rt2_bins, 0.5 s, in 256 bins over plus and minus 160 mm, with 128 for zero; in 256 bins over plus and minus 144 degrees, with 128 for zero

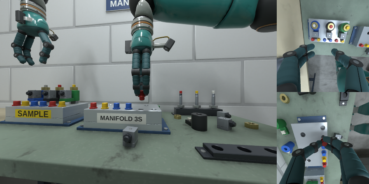R 432 25 111, -1 0 -100, -100 0 1, 2, tips 0 -10 144, 12 8 145, -12 11 147. L 463 398 217, 1 0 -100, 0 -100 0, 44, tips 0 32 146, 12 -30 147, -12 -30 147. Base. Head 6 0. Camera 183 10 105, 99 10 0, 10 -99 0

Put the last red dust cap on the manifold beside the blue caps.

0 129 129 116 128 128 128 255 128 128 128 128 128 128 128 128 128 128 128 128 128 128 128 164 128 128 128 128 128 128 128 128 128 128 128 128 128 128
